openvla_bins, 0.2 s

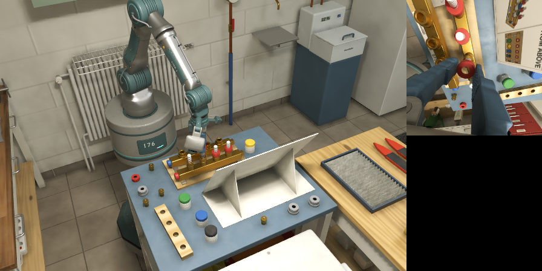R -6 55 1466, 5 78 62, -5 63 -78, 33. Base. Camera 1973, -5 -78 -63

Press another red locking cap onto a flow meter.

129 128 128 128 128 128 68 128 128 128
